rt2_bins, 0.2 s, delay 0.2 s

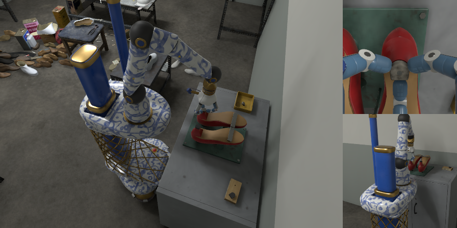R 402 81 124, -1 0 -100, 50 87 0, 22, tips 0 -19 133, 16 9 133, -17 10 132. Base. Camera 452 -600 986, -19 56 -81, 94 34 2

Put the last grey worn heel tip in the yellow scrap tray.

0 128 128 128 128 128 128 242 128 135 125 119 123 123 132 125 124 128 128 128
